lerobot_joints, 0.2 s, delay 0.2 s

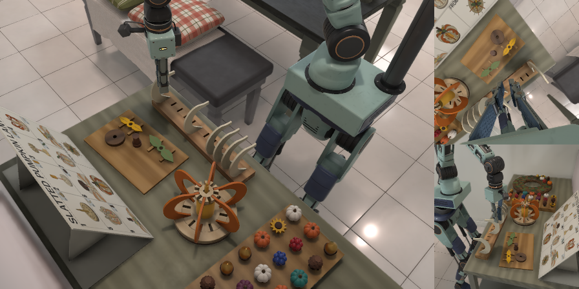R joints 44 24 12 99 -6 57 -2, 438 -270 207, 1 0 -100, -46 -89 -1, 16. Torso joints 406. Base. Camera 888 368 939, -45 -42 -79, -73 68 6
{"j1.pos": 43.5, "j2.pos": 24.0, "j3.pos": 12.5, "j4.pos": 99.2, "j5.pos": -5.5, "j6.pos": 57.2, "j7.pos": -1.6, "grip.pos": 12, "t1.pos": 406.2, "forward.pos": 0.0, "left.pos": 0.0, "turn_left.pos": 0.0}

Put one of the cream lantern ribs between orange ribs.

{"j1.pos": 52.6, "j2.pos": 26.5, "j3.pos": 13.8, "j4.pos": 96.5, "j5.pos": -7.0, "j6.pos": 58.0, "j7.pos": -26.8, "grip.pos": 12, "t1.pos": 406.2, "forward.pos": 0.0, "left.pos": 0.0, "turn_left.pos": 0.0}
